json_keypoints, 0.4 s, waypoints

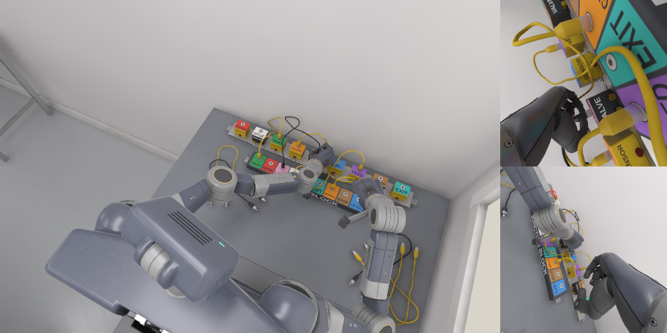R 523 -292 227, 23 -14 -96, 76 64 9, 11, tips 17 29 106, 18 65 108, 6 43 74, -10 40 66, -21 39 59. L 733 -85 79, 72 55 -42, -57 82 9, 1, tips 17 -36 105, 19 -59 109, 6 -45 64, -10 -42 57, -22 -41 52. Base. Camera -14 -200 1236, 42 24 -87, 45 -89 -3
{"right": {"points": [495.3, -274.7, 342.5, 511.6, -301.5, 225.6, 534.9, -281.9, 228.4], "thumb": [17.2, 28.8, 106.1], "index": [17.7, 65.3, 107.8], "middle": [6.4, 43.4, 74.1], "ring": [-9.9, 40.5, 66.2], "little": [-21.1, 38.8, 59.3]}, "left": {"points": [645.8, -151.1, 129.4, 726.5, -76.4, 80.3, 738.5, -93.5, 78.4], "thumb": [17.0, -36.0, 104.8], "index": [19.1, -59.2, 109.4], "middle": [6.0, -44.5, 64.4], "ring": [-9.9, -42.1, 56.8], "little": [-22.1, -41.1, 51.9]}, "base": [0.0, 0.0, 0.000]}

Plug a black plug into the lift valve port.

{"right": {"points": [495.0, -274.4, 342.3, 511.6, -301.1, 225.5, 534.5, -281.8, 228.2], "thumb": [17.1, 29.4, 106.2], "index": [17.7, 65.1, 107.7], "middle": [6.4, 43.5, 74.7], "ring": [-9.9, 40.6, 66.4], "little": [-20.8, 38.8, 59.3]}, "left": {"points": [645.6, -149.9, 130.3, 722.5, -69.8, 81.9, 741.7, -97.2, 78.8], "thumb": [17.5, -26.3, 106.9], "index": [16.5, -67.1, 106.8], "middle": [6.0, -43.9, 73.6], "ring": [-9.8, -40.8, 63.7], "little": [-21.5, -39.6, 58.6]}, "base": [-0.2, 0.0, 0.000]}
